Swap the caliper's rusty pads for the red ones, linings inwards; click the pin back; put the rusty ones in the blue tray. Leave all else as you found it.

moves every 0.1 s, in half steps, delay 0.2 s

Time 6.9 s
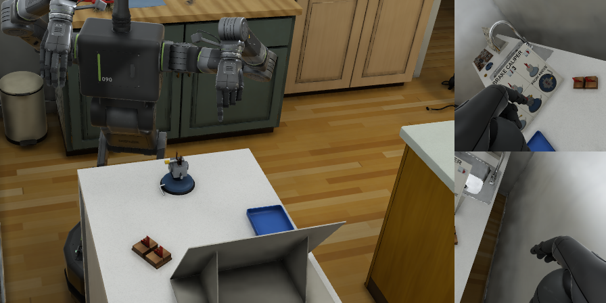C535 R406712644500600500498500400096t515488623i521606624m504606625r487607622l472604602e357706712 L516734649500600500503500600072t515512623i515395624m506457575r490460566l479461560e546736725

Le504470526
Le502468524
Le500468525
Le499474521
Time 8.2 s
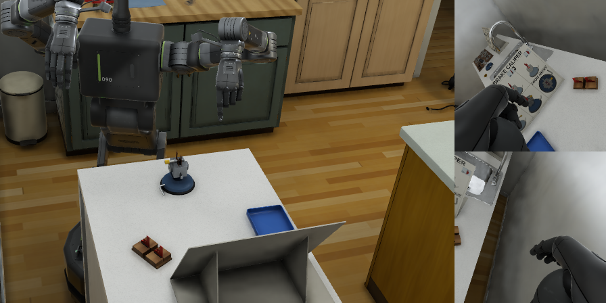C535 R411715646500600499499499400095t515492624i521602625m504602625r488602622l472602604e356707712 L516734649500600500503500600064t515509624i515403625m506457575r490460566l479461560e547725734

R573580540495490497500t500512500i500489500m500488500r500488500l501494503 Lt500490500i500512500
R571580539495490497500t500513500i500489500m500488500r500488500l500490503 Lt500489500i500511500
R573582540497488495500t500514500i500488500m500488500r500488500l500486502 Lt500488500i500512500
R571580540497488495500t500512500i500488500m500488500r500488500 Lt500490500i500512500
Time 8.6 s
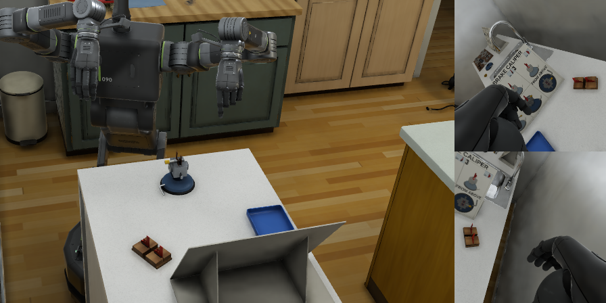C535 R426731653502600495505495400063t515508624i521585625m504587625r488587622l473593608e354711709 L516734649500600500503500600041t515494625i515420626m506457575r490460566l479461560e547725734

R569582539495488495500t500509500i500488500m500488500r500488500l500494499 Lt500491500i500513500
R571584539495488495500t500509500i500488500m500488500r500488500l500493499 Lt500491500i500508500
R570584537495488495500t500509500i500494500m500493500r500495500l500490500 Lt500490500i500506500
R569584537495488497500t500503500i500495500m500495500r500495500l500489500 Lt500489500i500503500
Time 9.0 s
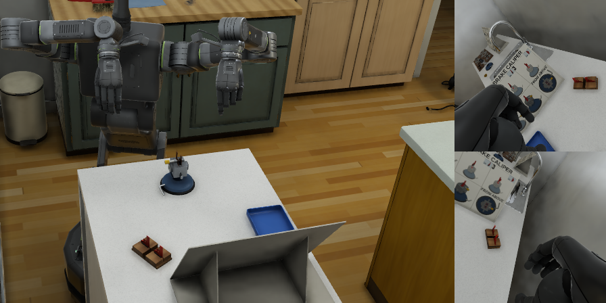C535 R441748660505600492513491401034t515522624i521571626m504572625r488572622l473579609e357716705 L516734649500600500503500600021t515481625i515434626m506457574r490460566l479461560e547725734

R566584536495488495500t500503500m500497500r500497500l500496500 Lt500498499i500505499
R568586535495488495500t500502499i500497499l500496500 Lt501488497i502514496m500500498r500500498l500499498
R566586534495488495500t501510497i500494498m500497499 Lt500496500i500501500m500499500r499500500l500499500
R566588534495488495500t500501500i500499500m500499500 Lt500493499i501505499m500500499r500500499l500500499
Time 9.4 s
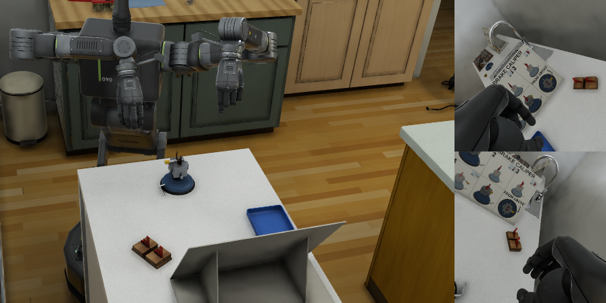C535 R455765667509599489521488403022t515528625i521564626m504565625r488565622l473569609e364722701 L516734649500600500503500600009t515472624i516440625m506457574r490460566l479461560e547725734

R563588532497488495500t500505499i500498499m500498499e555558479 Lt501487496i502509496m500500497r500499498l500500498
R558586529497490497500t500507498i500496499m500497499e556572478 Lt499501501i499495501m500500501r500500501l500500501
R553582524497492497500t500498501i500502501m500501500e549580480 Lr500500501
R537564516497494497500e536574485 Lt499506502m500500502l500500502
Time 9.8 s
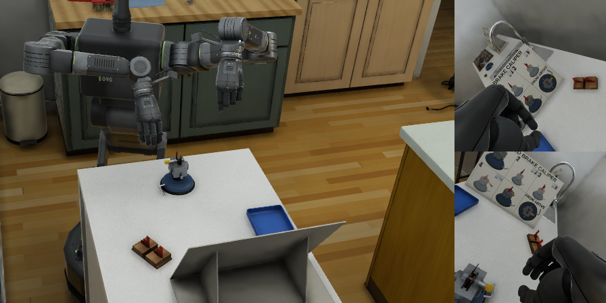C535 R469783674512598487529484405014t515533623i521561624m504563625r488565622l472567610e375731697 L516734649500600500503500600000t516461622i517449623m506456572r490459564l478461558e547725734

R520546507497496497500m500502501e520554491
R507522502i500502500e510528498
Ll501500500
hold
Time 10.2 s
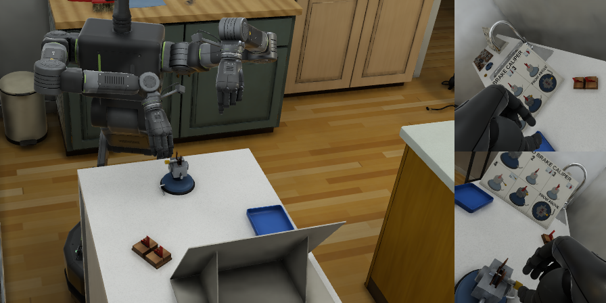C535 R476796676515598486532482407018t515531624i521563626m504564625r488565622l472567610e382745694 L516734649500600500503500600004t515467624i515439626m506456574r490460566l478461560e547725734

hold
hold
hold
R497498503
R495496505 L495494505
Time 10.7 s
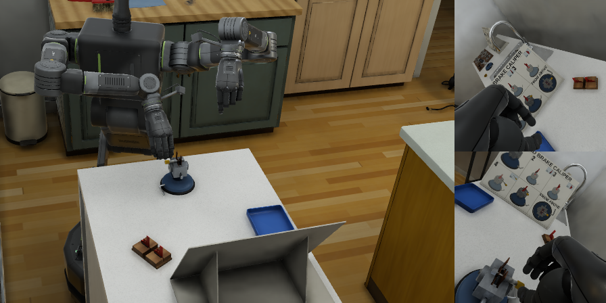C535 R476796676515598486532482407019t515530624i521564625m504564625r488565622l472567610e382746694 L516734649500600500503500600004t515467624i515439626m506456574r490460566l479461560e547725734

hold
hold
hold
hold
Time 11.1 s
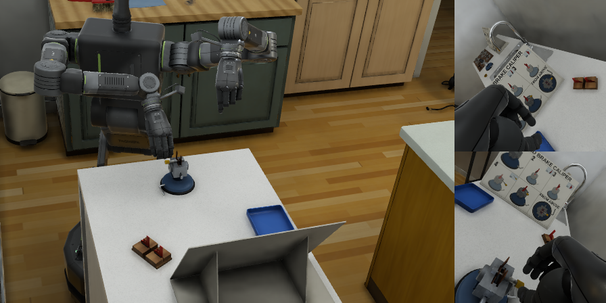C535 R476796676515598486532482407019t515530624i521564625m504564625r488565622l472567610e382746694 L515733650500600500503500600004t515467624i515439626m506456574r490460566l479461560e547725734

R501510498e503524497
R505524497e509544496
R505532497e507544496
R505530497
R501516498
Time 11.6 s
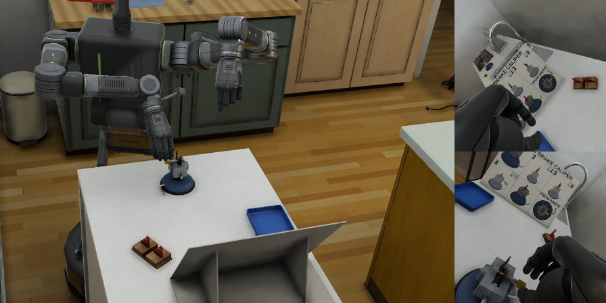C535 R477798675515598486532482407019t515530624i521564625m504564625r488565622l472567610e382750693 L515733650500600500503500600004t515467624i515439626m506456574r490460566l479461560e547724734

hold
hold
Rt500503500i500497500m500497500r500497500l500496500
R499498502t500505500i500495500m500495500r500495500l500494500
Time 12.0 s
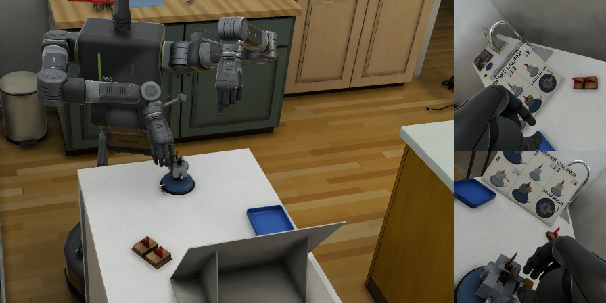C535 R477803675515598486532482407019t515530624i521564625m504564625r488565622l472567610e383754693 L515734650500600500503500600004t515467624i515439626m506456574r490460566l479461560e547724734

Rt500505500i500495500m500495500r500495500
Rt500505500i500495500m500495500r500494500l500494500
Rt500499500i500495500m500495500r500495500l500494500
Ri500495500m500500499r500494500l500494500
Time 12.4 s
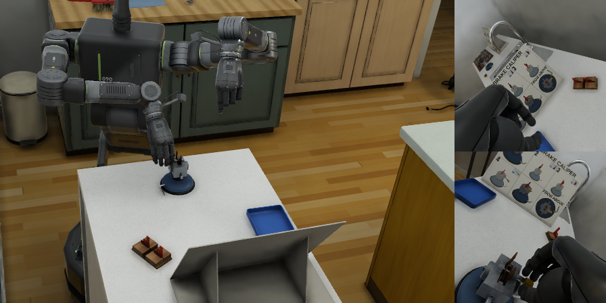C535 R478803675515598486532482407011t515533625i521559625m504559626r488560622l472561610e383754693 L515733650500600500503500600004t515467624i515439626m506456574r490460566l479461560e547724734

Ri500494500m500500499r500494500l500495500
Rt501511497i500497499m500497499
Rt501519495i499495497m500495499
Rt501514496i499497497m500496499
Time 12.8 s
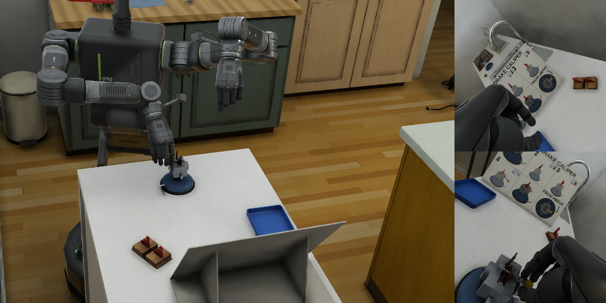C535 R478803675515598486532482407010t515532625i521555626m504558625r487553622l472554610e383754693 L515734650500600500503500600004t515467624i515439626m506456574r490460566l479461560e547724734

Rt501514496i499494497m500495498
Rt502514495i500492497m501494497
Rt502516494m501493497
Rt502519494i499491497m501492497
Ri499491497
Rt502519493m500492496
